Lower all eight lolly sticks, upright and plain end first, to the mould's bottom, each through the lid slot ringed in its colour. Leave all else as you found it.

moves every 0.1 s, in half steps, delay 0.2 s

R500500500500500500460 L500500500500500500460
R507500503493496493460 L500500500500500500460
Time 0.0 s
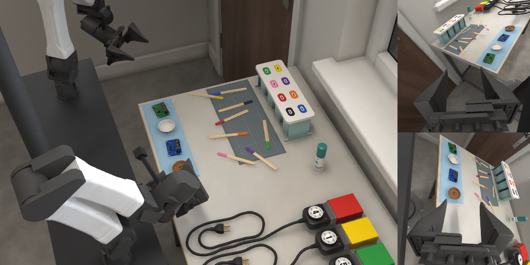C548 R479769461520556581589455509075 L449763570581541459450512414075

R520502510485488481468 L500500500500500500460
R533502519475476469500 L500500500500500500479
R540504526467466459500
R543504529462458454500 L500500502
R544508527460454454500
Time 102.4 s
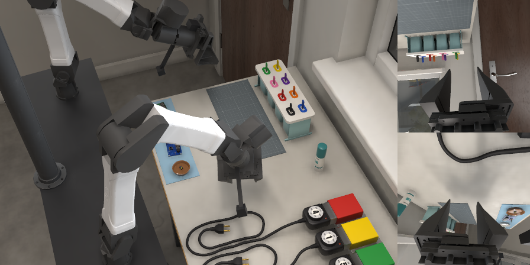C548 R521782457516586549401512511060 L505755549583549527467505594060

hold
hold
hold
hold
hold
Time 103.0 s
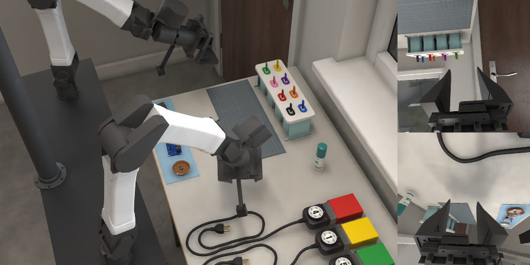C548 R521782457516586549401512511060 L505755549583549527467505594060

done
